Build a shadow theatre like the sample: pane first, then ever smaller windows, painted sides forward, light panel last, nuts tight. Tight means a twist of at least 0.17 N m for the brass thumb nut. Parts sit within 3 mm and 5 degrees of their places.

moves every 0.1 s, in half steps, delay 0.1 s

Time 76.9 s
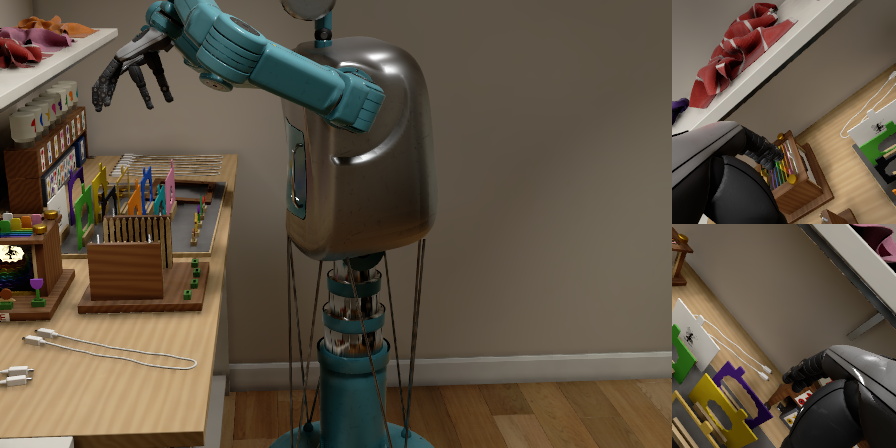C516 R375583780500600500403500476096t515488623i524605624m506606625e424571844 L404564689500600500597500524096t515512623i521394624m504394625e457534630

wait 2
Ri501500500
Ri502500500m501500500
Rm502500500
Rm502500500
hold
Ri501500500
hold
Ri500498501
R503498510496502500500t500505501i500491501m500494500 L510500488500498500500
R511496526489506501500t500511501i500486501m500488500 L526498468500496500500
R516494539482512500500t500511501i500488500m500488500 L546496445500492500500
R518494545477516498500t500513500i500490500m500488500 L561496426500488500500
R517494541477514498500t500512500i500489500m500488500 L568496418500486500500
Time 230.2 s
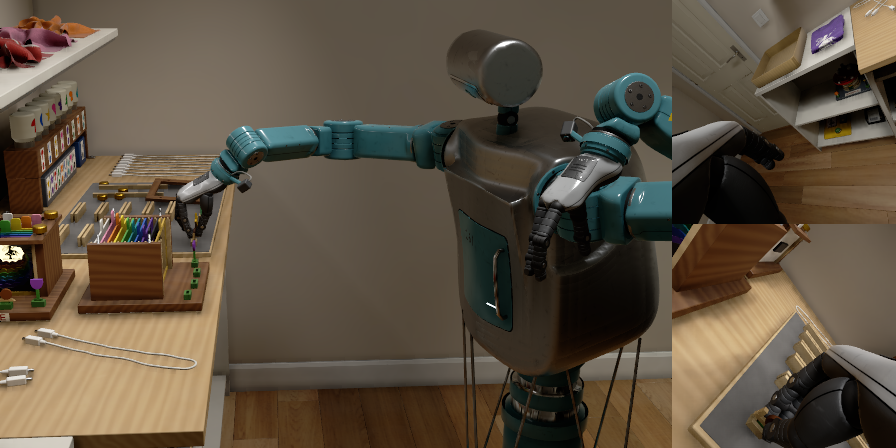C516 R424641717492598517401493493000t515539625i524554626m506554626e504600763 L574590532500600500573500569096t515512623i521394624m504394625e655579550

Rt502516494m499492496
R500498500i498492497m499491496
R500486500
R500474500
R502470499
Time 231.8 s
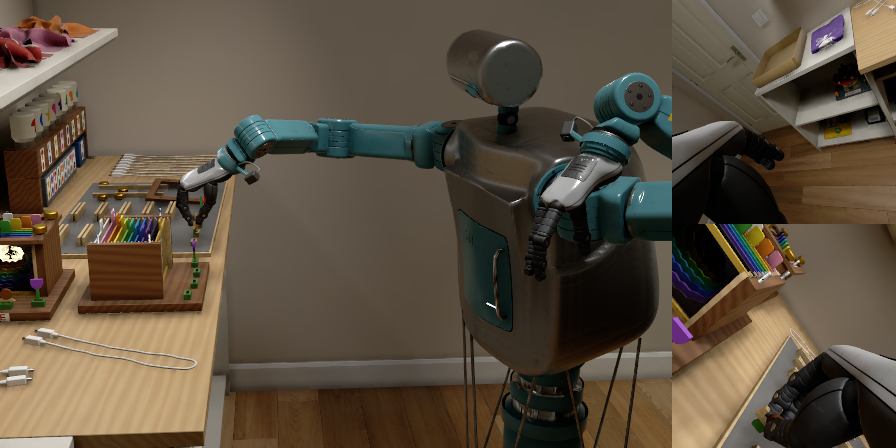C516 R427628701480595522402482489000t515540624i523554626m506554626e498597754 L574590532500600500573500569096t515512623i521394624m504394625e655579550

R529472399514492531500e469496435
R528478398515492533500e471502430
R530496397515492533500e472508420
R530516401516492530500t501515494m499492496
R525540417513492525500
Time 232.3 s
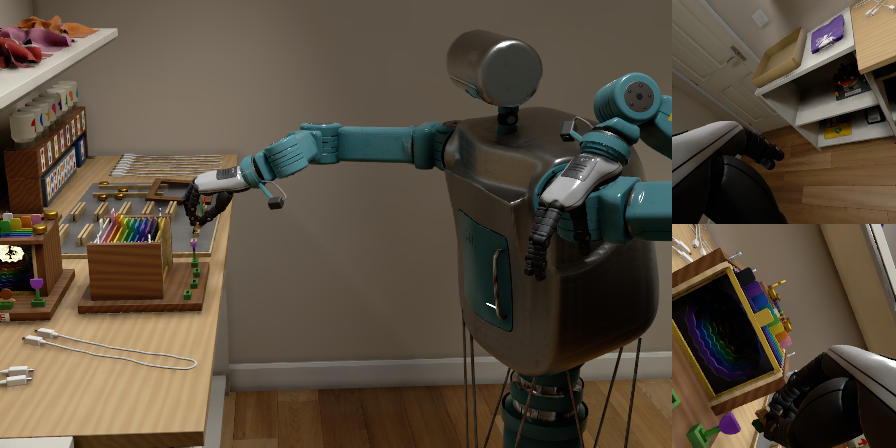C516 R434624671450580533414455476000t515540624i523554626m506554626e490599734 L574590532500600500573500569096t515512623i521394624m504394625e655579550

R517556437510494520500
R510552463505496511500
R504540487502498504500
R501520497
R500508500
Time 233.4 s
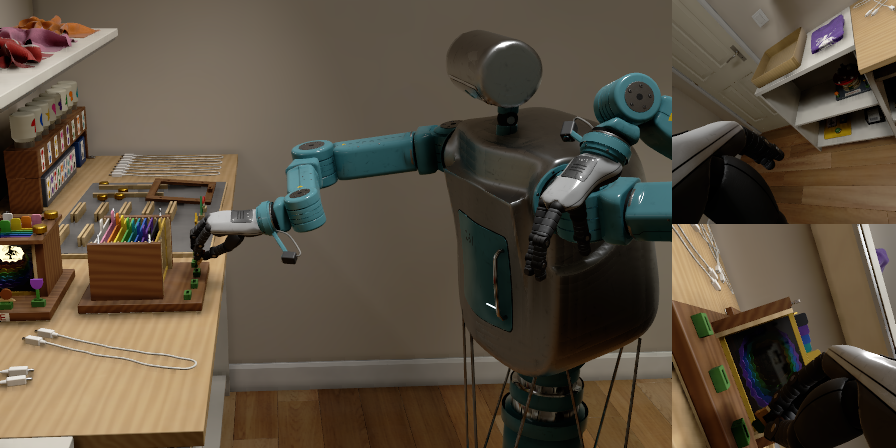C516 R436635662441573535419448471000t515540624i523554626m506554626e489606725 L574590532500600500573500569096t515512623i521394624m504394625e655579550

R501508502
R503504501
R503504501
R504504500t500515495
R504504500
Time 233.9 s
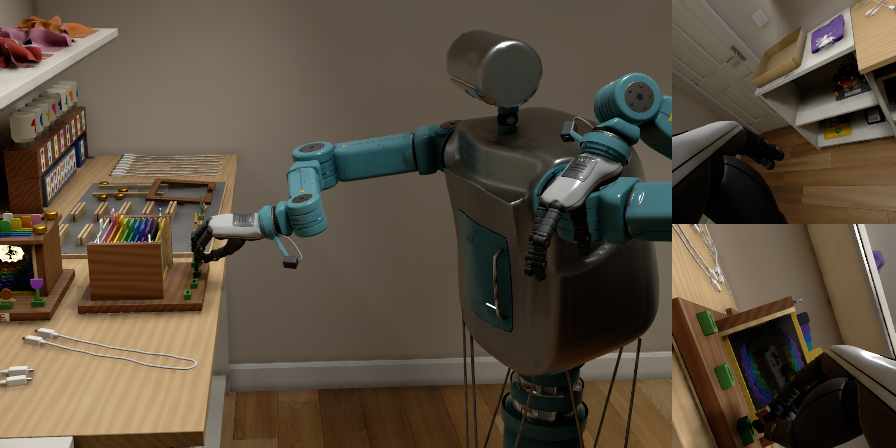C516 R437636662440572534420447471000t514540624i523554625m506554626e489607726 L574590532500600500573500569096t515512623i521394624m504394625e655579550

R504502500
R500502500501504493500e499490494
R495500498502506486500
R491496496503508476500
R488498495506510468500
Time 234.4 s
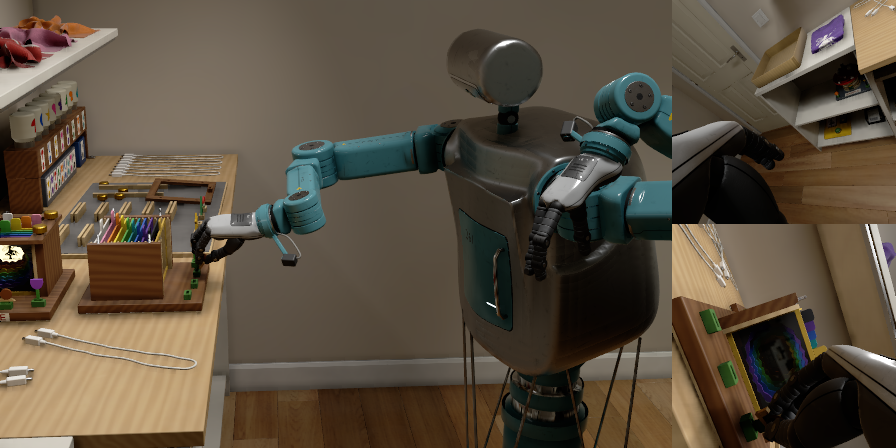C516 R437636662448577537414455474000t514540624i523554625m506554626e489605724 L574590532500600500573500569096t515512623i521394624m504394625e655579550

R486498494507512465500
R483498493507512465500
R484498495501510466500
R486498498495510469500
R488498504485506476500
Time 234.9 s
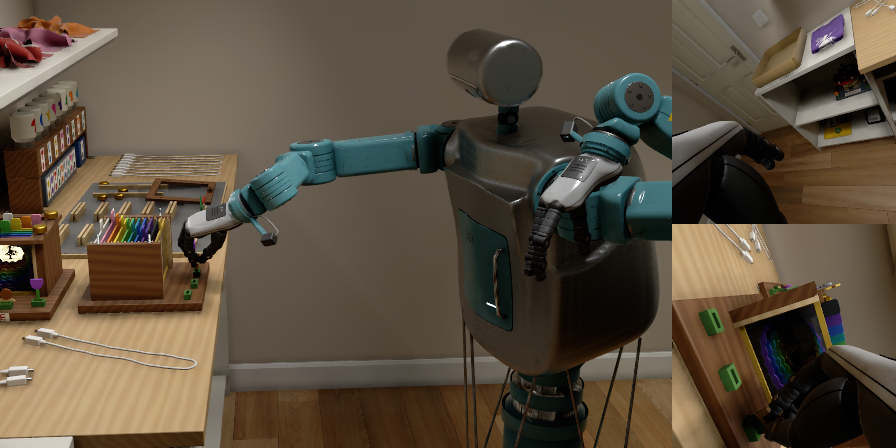C516 R434636661479588543403485483000t514540624i523553625m506554626e488602715 L574590532500600500573500569096t515512623i521394624m504394625e655579550

R490498507477504482500
R493500513471504488500
R497500515470504493500e501506546
R500502513474504498500
R498504510479502499500
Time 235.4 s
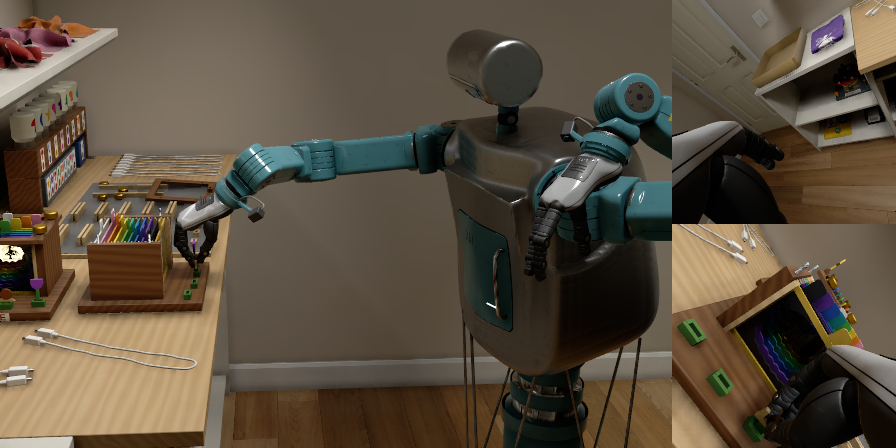C516 R433637663489598519401491489000t514540624i523554625m506554626e488603724 L574590532500600500573500569096t515512623i521394624m504394625e655579550

R498504505488502499500
hold
R501502502500500500500
hold
hold
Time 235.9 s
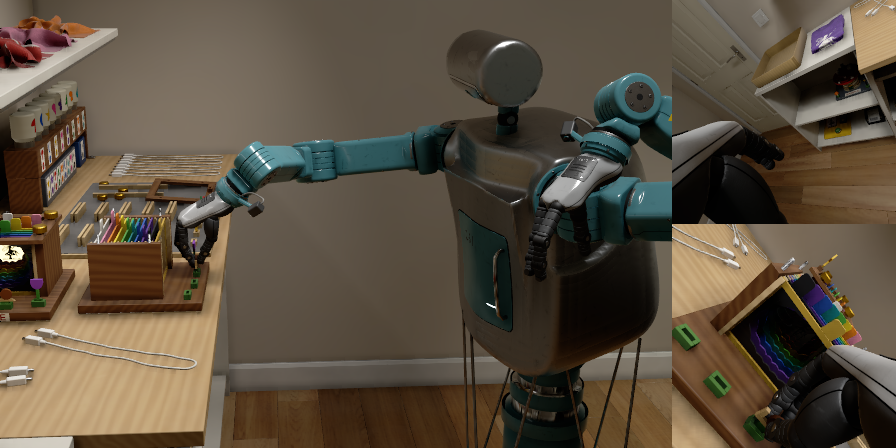C516 R433637664490598515401491489000t514540624i523554625m506554626e489604726 L574590532500600500573500569096t515512623i521394624m504394625e655579550

R499500498502500499500
R498502496504500498500
R499506498504500498500
R499508498t501511496i499495498m500494497
R500508500502500499500t500504499i500498499m500498499
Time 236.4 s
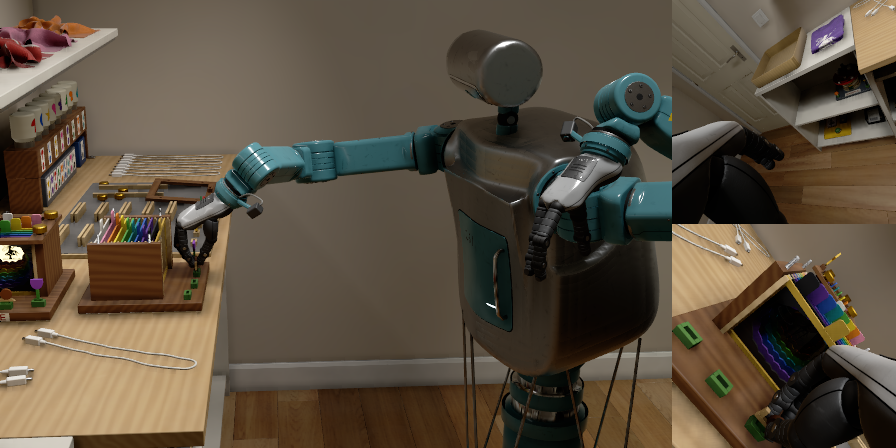C516 R433638663491598517401493490000t514540624i523554625m506554626e489604725 L574590532500600500573500569096t515512623i521394624m504394625e655579550

Rt500499500i500501500m500501500
R500502500t500499500i500501500m500501500
Rt500498500i500502500m500502500
Rt500498500i500502500m500503500
Rt500495500i500506500m500506500
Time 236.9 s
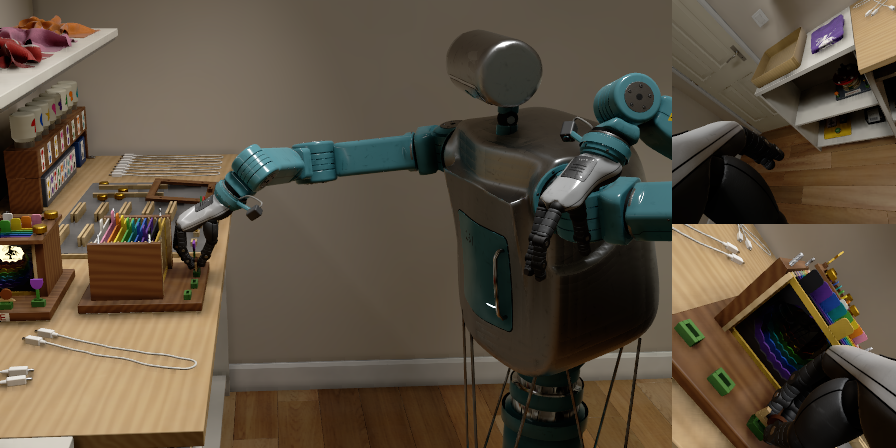C516 R433639663491598518401493490004t514537625i523556625m506556626e489604725 L574590532500600500573500569096t515512623i521394624m504394625e655579550

Rt501496500i500505500
hold
hold
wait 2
R500484500
R501466502t501498500i500501500m501501500
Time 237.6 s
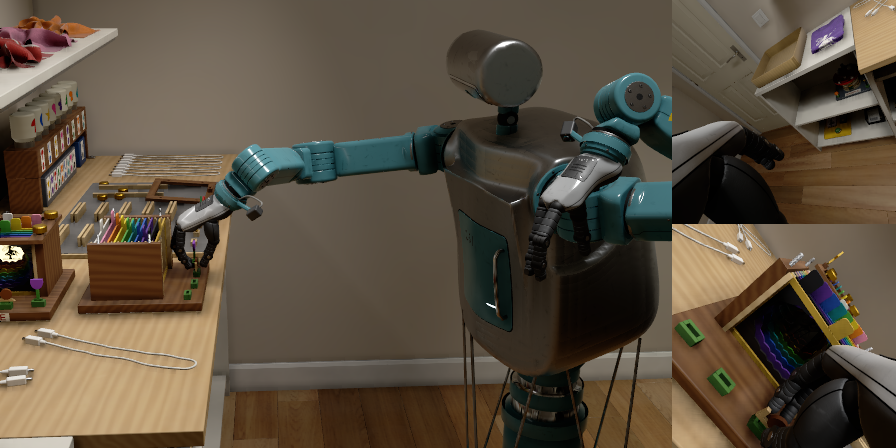C516 R433637663491598518401493489013t514533625i523561625m506561626e489604725 L574590532500600500573500569096t515512623i521394624m504394625e655579550

R502450513
R504446529
R504454561
R504468590500502500500e515484582
R498484605
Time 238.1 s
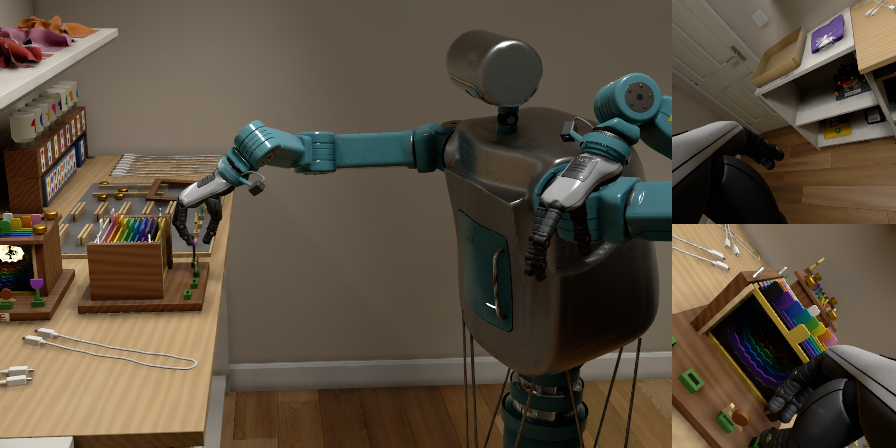C516 R434626675491598518401492490016t515531625i524562625m507562626e490599735 L574590532500600500573500569096t515512623i521394624m504394625e655579550

R490494607
R483500608
R481500607
R481504607500502500500
R481504607
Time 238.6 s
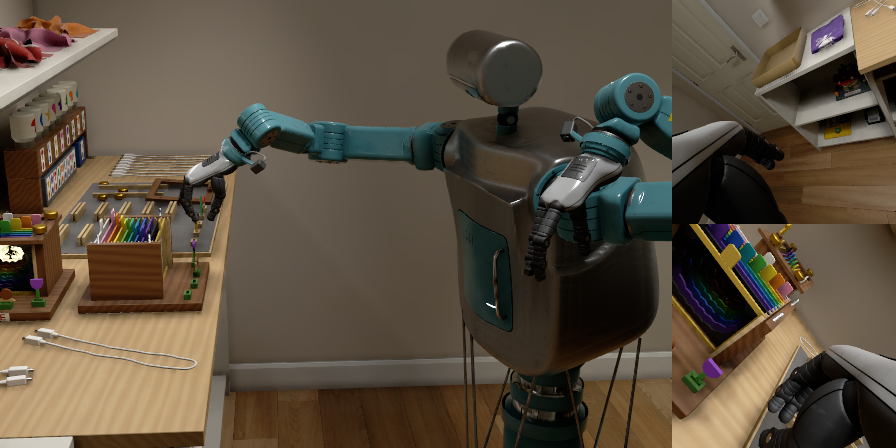C516 R431625704491598517401492490016t515531625i524562625m507562626e499599756 L574590532500600500573500569096t515512623i521394624m504394625e655579550

R481504607e543490561
R480502605499502498500
R480502605
R480504605
R481504607
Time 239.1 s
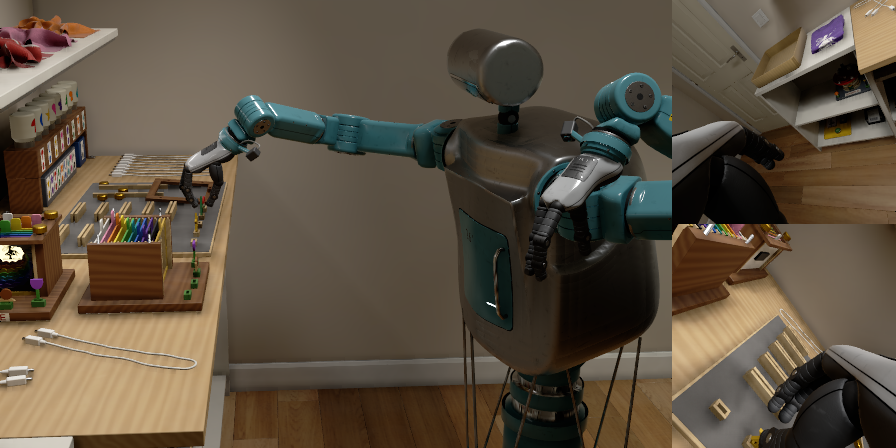C516 R426626730492598517401493492016t515531625i524562625m507562626e510597770 L574590532500600500573500569096t515512623i521394624m504394625e655579550

R481502607
R481504607500502500500
R480504605
R481508604
R483512603
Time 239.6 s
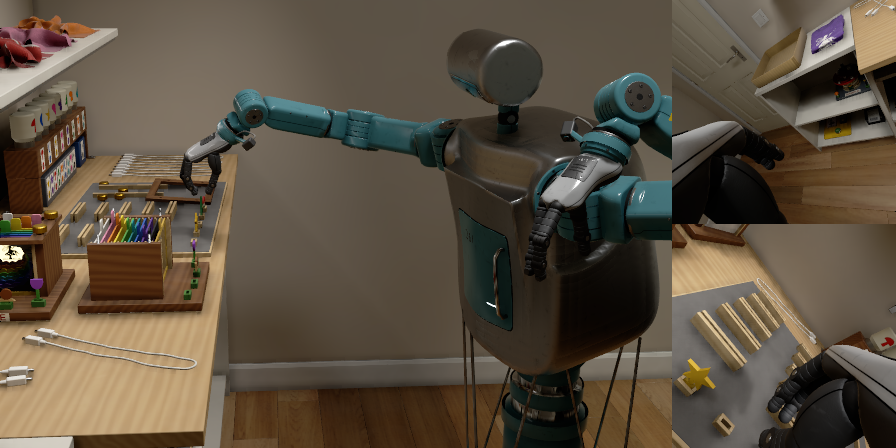C516 R422627761492598517400494492016t515531625i524562625m507562626e517596776 L574590532500600500573500569096t515512623i521394624m504394625e655579550

R487518597
R492524585
R496522563
R498514539
R498506519
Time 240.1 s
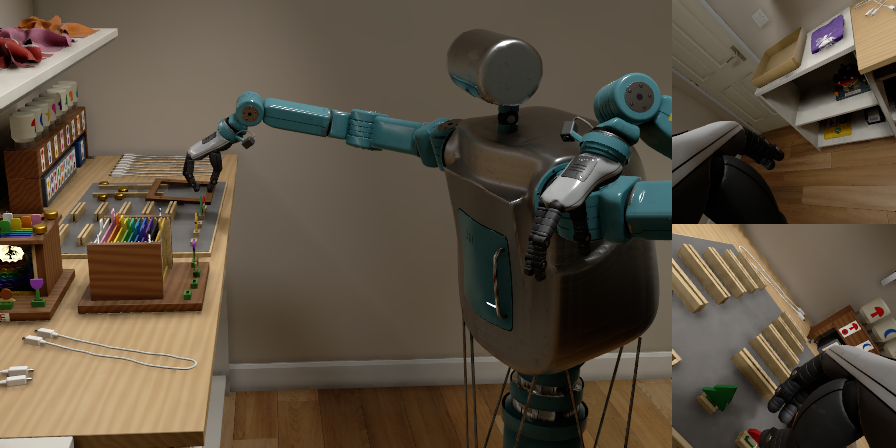C516 R420632780492598517401493492016t515531625i524562625m507562626e518597777 L574590532500600500573500569096t515512623i521394624m504394625e655579550

R498502505500502500500
hold
hold
R501518497504500503500
R503534496506500504500
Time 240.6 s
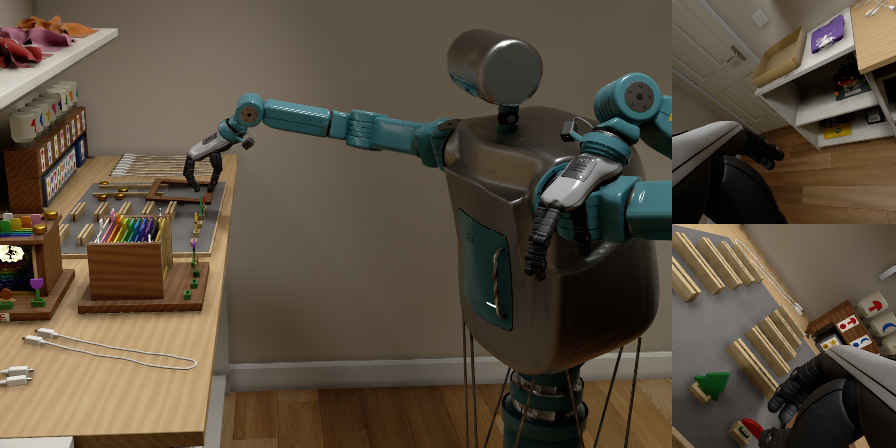C516 R420633782492598517400493493016t515531625i524562625m507562626e519597777 L574590532500600500573500569096t515512623i521394624m504394625e655579550

R504538498505500502500
R502532499
R500518500
hold
hold
